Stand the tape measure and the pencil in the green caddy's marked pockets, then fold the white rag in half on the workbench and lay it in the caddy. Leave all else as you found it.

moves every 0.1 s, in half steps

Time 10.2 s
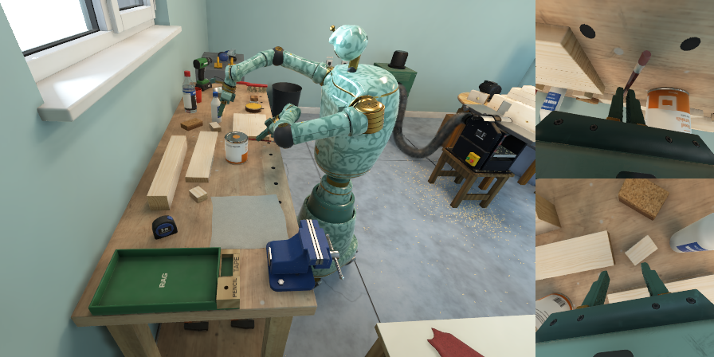C536 R445642581466594497492500600056e517577630 L497658548430571506492501400007e524613474

L507412487514490497500
L509416478525482493500
L512424467535474492500
L513432460539470490500
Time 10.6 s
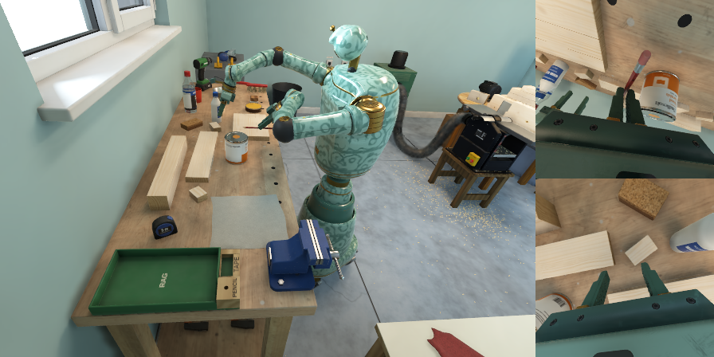C536 R445642581466594497492500600056e517577630 L498640544432572511505519402006e523605467

L511438456542468490500
L510446452541466489500
L508452450539468487500
L508458447541468486500
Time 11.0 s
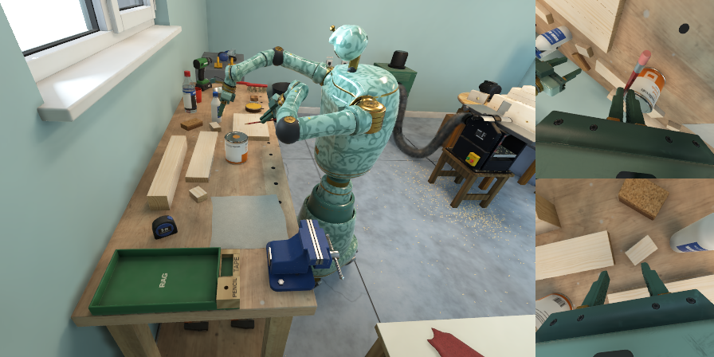C536 R445642581466594497492500600056e517577630 L501628534434573517529546416006e525600454

L505462445541468486500
L504466440541468486500
L503472438539468484500e540508428
L506476435538468483500e545510428
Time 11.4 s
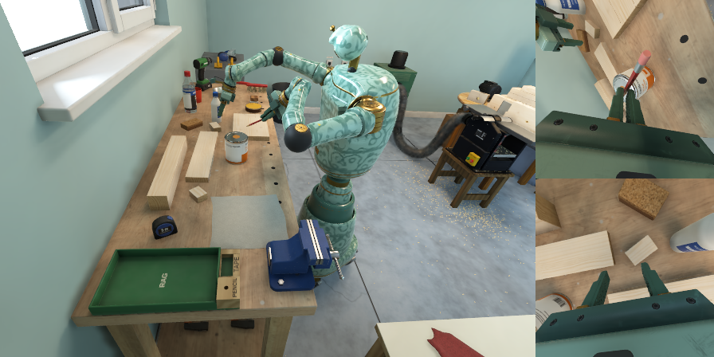C536 R445642581466594497492500600056e517577630 L502621521437574524552563442006e533599438

L506478432538468483500
L504482428538468483500
L506484426537468480500
L506486423537468480500
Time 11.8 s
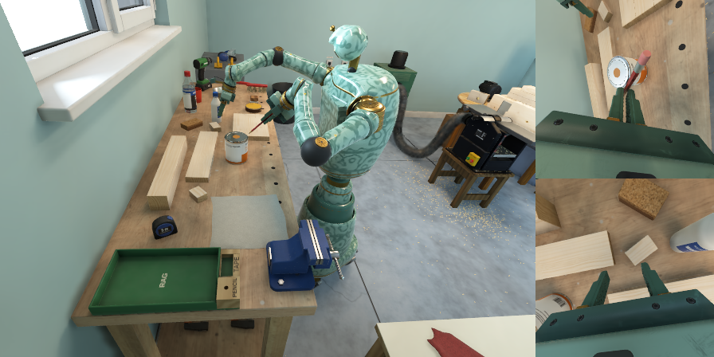C536 R445642581466594497492500600056e517577630 L503617506441574531571567476006e546601422

L507488419537468480500
L510490416536470479500
L510490413536470479500
L512490410535470478500
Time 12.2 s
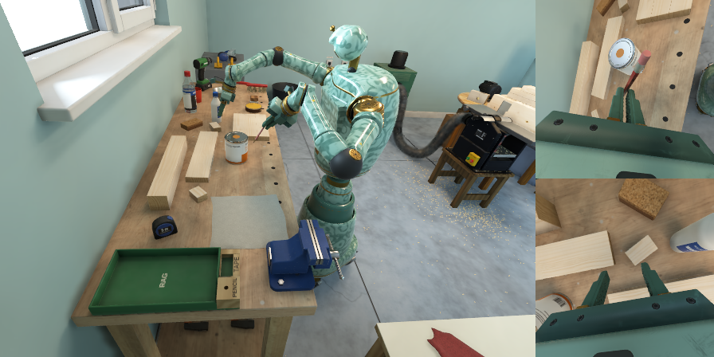C536 R445642581466594497492500600056e517577630 L504614488444574538582556512006e567601408

L514490406535468478500
L518490402536468476500
L520490399534470475500
L524488394533470473500
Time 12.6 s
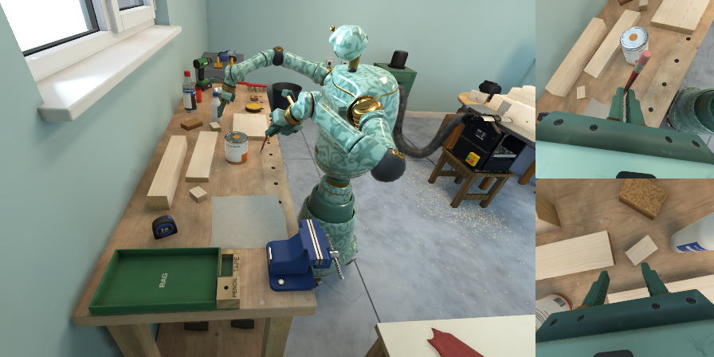C536 R445642581466594497492500600056e517577630 L508612467447572545583534544006e592594401

L526486393532470475500
L528484400530474476500
L525486411526478478500
L520488434518482484500
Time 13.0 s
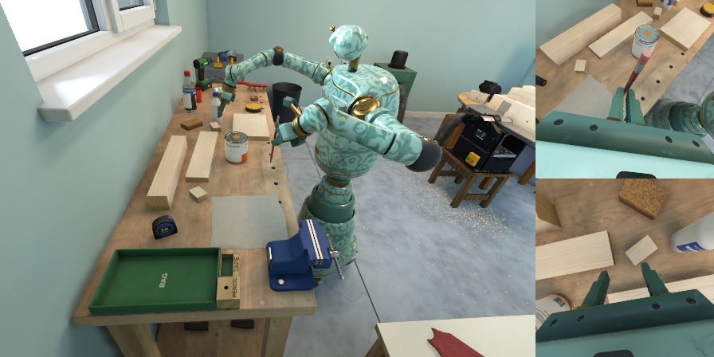C536 R445642581466594497492500600056e517577630 L514609445450571550576508564006e610585401

L513494457511488488500
L508498480505494494500
hold
hold
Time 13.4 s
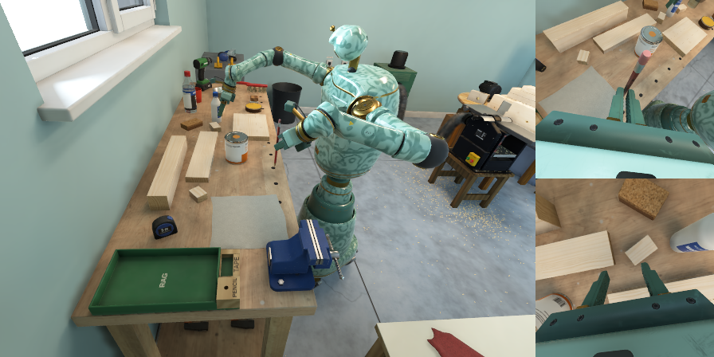C536 R445642581466594497492500600056e517577630 L515608439451570551572500569006e613583402

hold
B501502501
B503508505
B506516510
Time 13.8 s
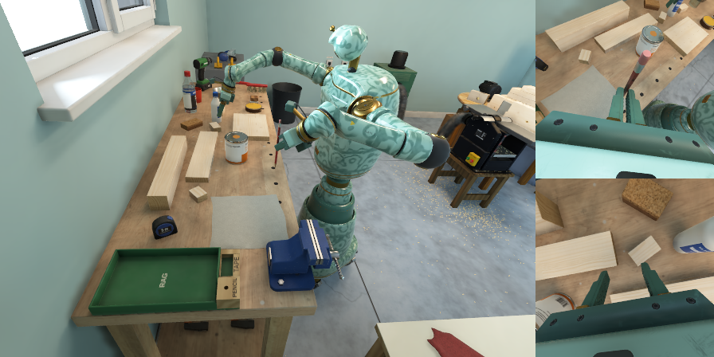C536 R444642578466594496491501600056e516577628 L516608437450570551572500570006e614583401

B510525515
B513534520
L498500496 B515541524
B518548528
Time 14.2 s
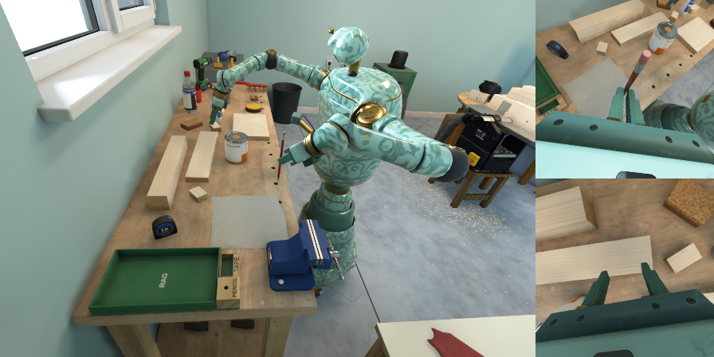C536 R438642551466594494485500599056e508577608 L518608415447570548567500574006e618583387

B520554532
B521559535
B522562537
B523565539
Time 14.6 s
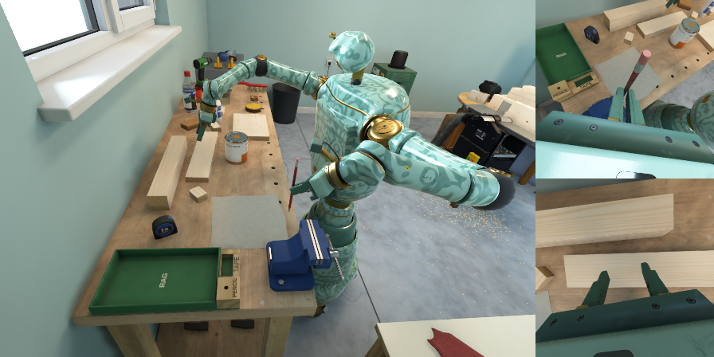C536 R431642506467594491475500597056e495577571 L526608379442570542559500581006e627583363

B524566539
B524566539
B523564538
B522561536
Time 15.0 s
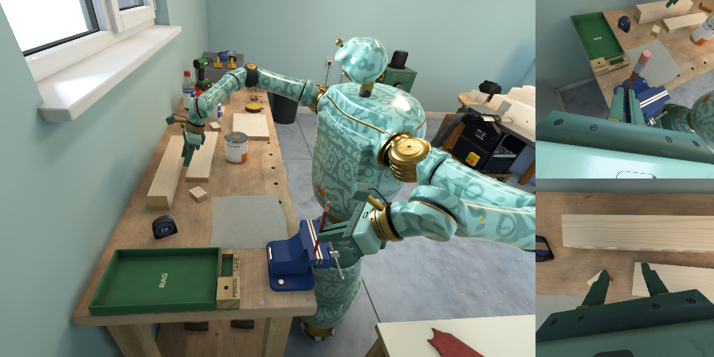C536 R430642456468594488464500593056e486577529 L539608341438570535549500587006e641583337

B520557534
B518552531
B517546527
B515538523
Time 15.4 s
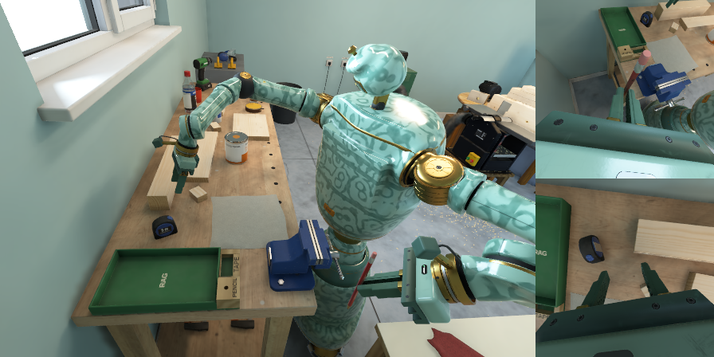C536 R433642418469594485456500590056e482577494 L552608313435570529541500591006e655583317

B512530518
B508522513
B505514508
hold
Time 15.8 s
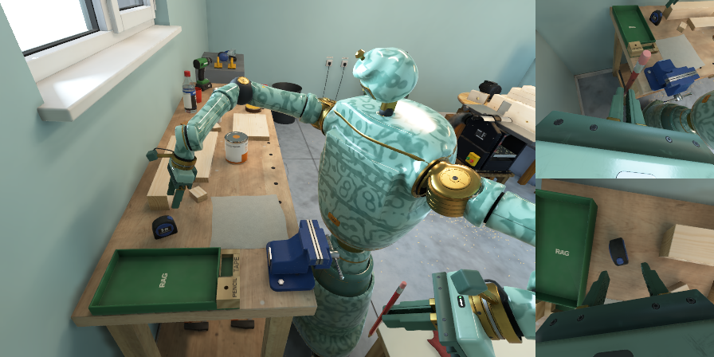C536 R435642404470594484453500588056e481577478 L557608302434570527538500592006e661583309

hold
hold
hold
hold
